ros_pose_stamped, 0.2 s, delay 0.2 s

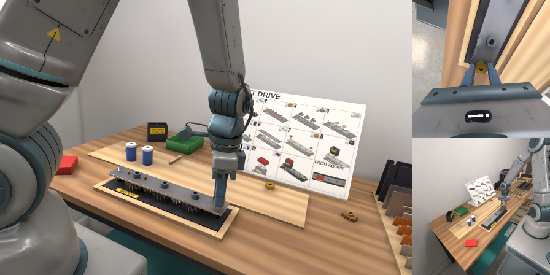R 392 -152 916, 0 0 -100, 91 42 0, 29. Base. Camera -69 -311 1220, 87 38 -32, 43 -90 9
pose: {position: {x: 0.3923, y: -0.1522, z: 0.9161}, orientation: {x: 0.538, y: 0.843, z: -0.001, w: 0.003}}
gripper: {position: 0.0289}
base: {forward: 0.0000, left: 0.0000, turn_left: 0.000}

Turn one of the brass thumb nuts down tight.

pose: {position: {x: 0.3917, y: -0.1522, z: 0.9160}, orientation: {x: 0.848, y: 0.530, z: -0.002, w: 0.002}}
gripper: {position: 0.0190}
